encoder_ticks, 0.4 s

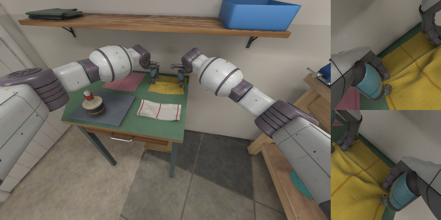R joints 102 24 -62 73 41 -70 40, 981 -82 760, 0 1 -100, 100 6 0, 17, tips 22 42 152, 30 79 154, 6 80 154. L joints 116 26 -86 63 66 -51 28, 1017 108 761, 1 0 -100, -97 26 -1, 17, tips 22 -42 152, 30 -77 154, 6 -81 154. Torso joints 288. Base. Head 2 46. Camera 256 3 1238, 69 2 -72, 3 -100 0
3208,2319,1340,2873,2513,1250,2508,17,22,42,152,30,79,154,6,80,154,3368,2349,1067,2767,2796,1463,2368,17,22,-42,152,30,-77,154,6,-81,154,288,0,0,2048,2071,2571

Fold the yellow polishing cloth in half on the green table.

3208,2318,1341,2869,2513,1252,2505,12,22,44,152,30,75,154,6,78,154,3367,2348,1067,2765,2796,1463,2366,10,22,-45,152,30,-74,153,6,-78,153,288,0,0,2048,2070,2571
